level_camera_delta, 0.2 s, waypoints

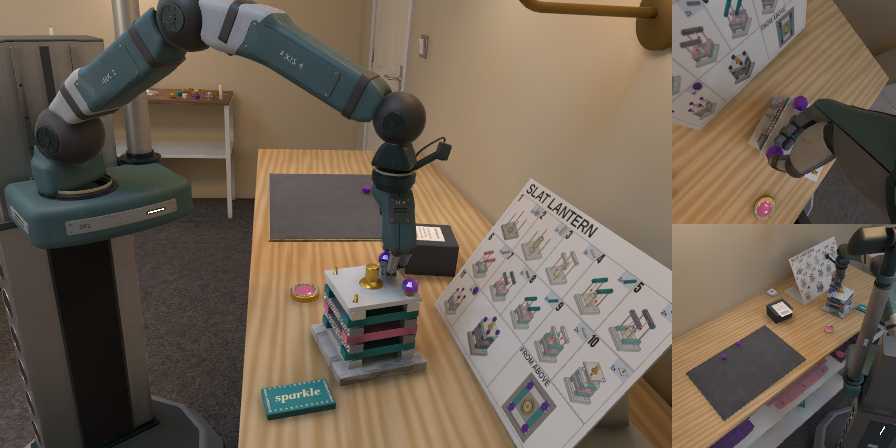R 108 384 786, -8 80 60, 11 60 -79, 17, tips 14 31 124, 21 61 125, 4 63 125. Base. Camera 545, 2 39 92, 100 -5 0

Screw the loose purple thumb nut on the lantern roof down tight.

R505500502500449500503t500500500i500504500m500502500
